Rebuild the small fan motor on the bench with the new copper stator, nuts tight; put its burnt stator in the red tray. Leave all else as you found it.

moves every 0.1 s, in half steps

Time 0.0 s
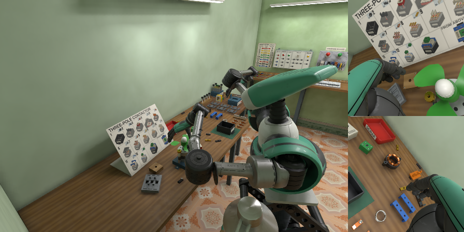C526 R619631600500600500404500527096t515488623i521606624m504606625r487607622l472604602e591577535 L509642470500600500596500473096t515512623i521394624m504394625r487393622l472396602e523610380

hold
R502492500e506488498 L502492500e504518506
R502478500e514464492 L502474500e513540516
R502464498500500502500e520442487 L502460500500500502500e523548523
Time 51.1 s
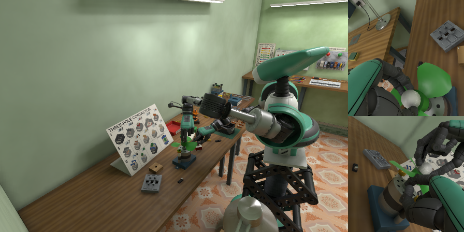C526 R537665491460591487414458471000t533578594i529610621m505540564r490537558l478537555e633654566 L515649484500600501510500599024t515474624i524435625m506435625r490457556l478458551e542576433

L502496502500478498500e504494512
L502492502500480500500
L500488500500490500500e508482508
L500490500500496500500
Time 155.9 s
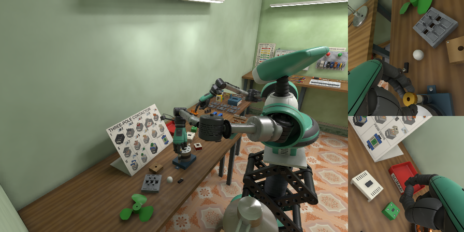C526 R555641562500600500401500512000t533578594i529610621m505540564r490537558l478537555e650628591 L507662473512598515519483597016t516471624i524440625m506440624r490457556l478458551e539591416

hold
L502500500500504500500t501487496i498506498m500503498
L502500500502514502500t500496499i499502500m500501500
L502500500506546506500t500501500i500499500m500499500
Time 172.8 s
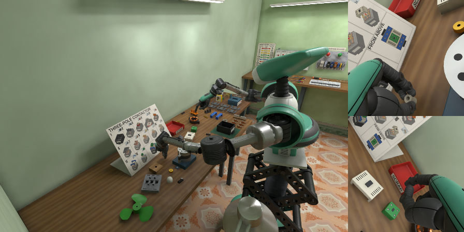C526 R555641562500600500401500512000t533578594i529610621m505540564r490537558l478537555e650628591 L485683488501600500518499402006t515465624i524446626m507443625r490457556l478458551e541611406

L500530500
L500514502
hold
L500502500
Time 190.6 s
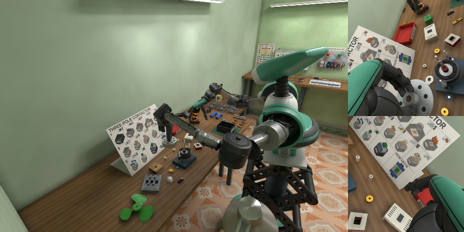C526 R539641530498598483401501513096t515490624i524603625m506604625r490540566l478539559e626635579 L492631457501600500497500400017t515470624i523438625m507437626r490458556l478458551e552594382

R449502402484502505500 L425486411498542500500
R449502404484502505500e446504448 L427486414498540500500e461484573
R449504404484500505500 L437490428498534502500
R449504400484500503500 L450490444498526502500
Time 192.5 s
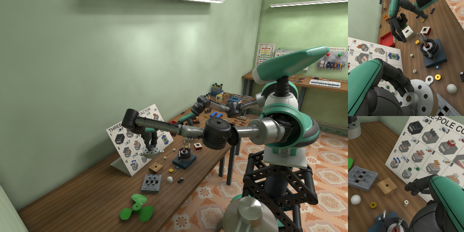C526 R515642484494591458401500514096t515490624i524603625m506604625r490540566l478539559e602636550 L474628435500600499463499407017t515470624i523438625m507437626r490458556l478458551e541591404

R504550500
R504566500e520526507
R504568500
R504570500
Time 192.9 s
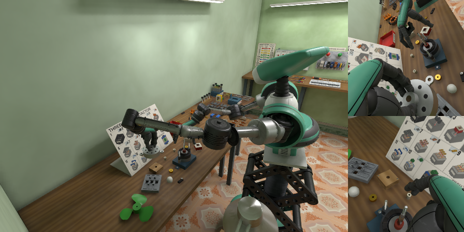C526 R516656484494591458401500514096t515490624i524603625m506604625r490540566l478539559e606641551 L474628435500600499463499407017t515470624i523438625m507437626r490458556l478458551e541591404

R502570500
R502562500
R502554500
R500544500
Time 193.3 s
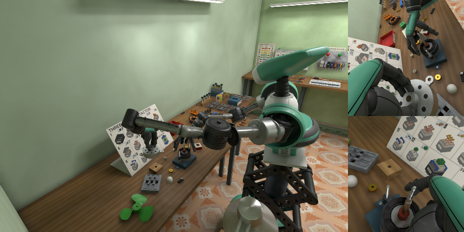C526 R516669484494591458401500514096t515490624i524603625m506604625r490540566l478539559e610647551 L474628435500600499463499407017t515470624i523438625m507437626r490458556l478458551e541591404

R500534500
R500518500
hold
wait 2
Rt500506500i500495500m500494500
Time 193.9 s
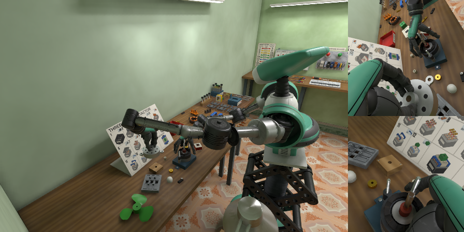C526 R516672484494591458401500514096t515490624i524603625m506604625r490540566l478539559e611648550 L474628435500600499463499407017t515470624i523438625m507437626r490458556l478458551e541591404

hold
Rt500505500i500495500m500494500
Rt500505500i500495500m500494500
Rt500506500i500495500m500494500
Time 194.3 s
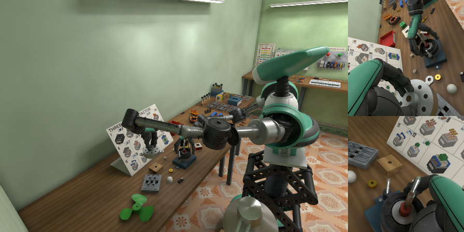C526 R516672484494591458401500514084t515497624i524596625m506596625r490540566l478539559e611648550 L474628435500600499463499407017t515470624i523438625m507437626r490458556l478458551e541591404

Rt500506500i500498500m500494500
Rt500506500i500501500m500495500
Rt500506500m500499500
Rt500506500
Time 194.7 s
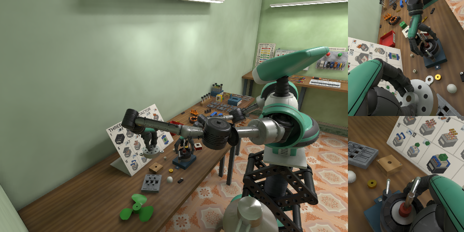C526 R516672484494591458401500514073t515506624i524596625m506592625r490540566l478539559e611648550 L474628435500600499463499407017t515470624i523438625m507437626r490458556l478458551e541591404

Rt500505500
Rt500506500i499496500m500496500
Rt501516500i499490501m500490500r500500498l501500498
Rt501527497i499485501m500484499r500500497
Rt501529496i499485501m500484498r500500497l501500497
Rt501530496i499485501m500483498r500500497
Rt501530495r500500497l501500498
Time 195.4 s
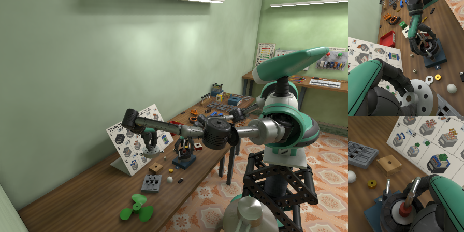C526 R516672484494591458401500514069t515508625i523593626m506591625r490540563l479539556e611648550 L474628435500600499463499407017t515470624i523438625m507437626r490458556l478458551e541591404

Rr500500497l500500498
Rr500500497l500500498
hold
R500496500r500501497l500501498
R500488500
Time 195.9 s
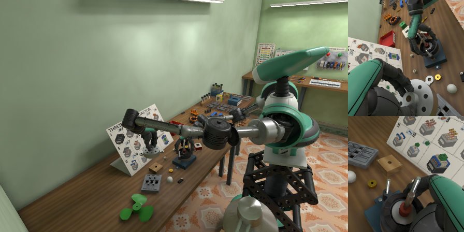C526 R516672484494591458401500514069t515508624i523593626m506591625r491540558l479540553e611648550 L474628435500600499463499407017t515470624i523438625m507437626r490458556l478458551e541591404

R500472502
R500450500r499501499l500501498
R500434500e482474507
R500428500e478472507
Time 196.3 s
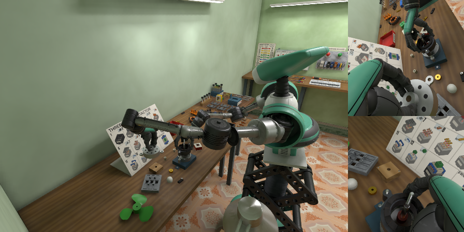C526 R515663484494591458401500514069t515508624i523593626m506591625r490541557l478541551e609645551 L474628435500600499463499407017t515470624i523438625m507437626r490458556l478458551e541591404

R500422502r500501499l500501499e478470505
R500412502e476468501
R498398508500502500500e472458503
R499392518500506500500t503530496r500502499e472454505
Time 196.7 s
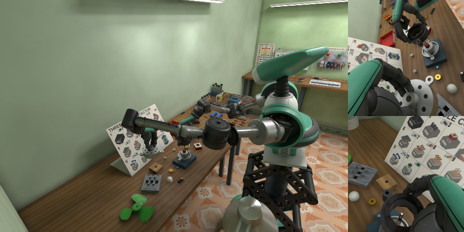C526 R515645486494591459401500515069t514508624i523593626m506591625r490542556l478542550e604639551 L474628435500600499463499407017t515470624i523438625m507437626r490458556l478458551e541591404

R494412548500516500500e484462515
R489456586502530500500e505480530
R484496617502540498500e519498539
R480510627502544498500e523502539
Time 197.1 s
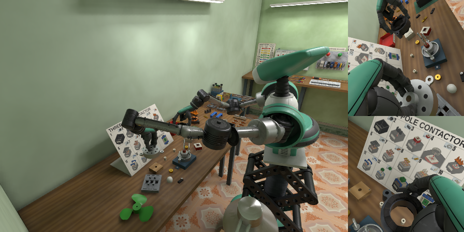C526 R512637504485591461407501537069t515508625i523593626m506591625r490543555l478542550e604634556 L474628435500600499463499407017t515470624i523438625m507437626r490458556l478458551e541591404

R480510627502544500500e521500535
R480508625504542500500e519496531
R482508623504542500500e517494527
R480506623504544500500e513492524
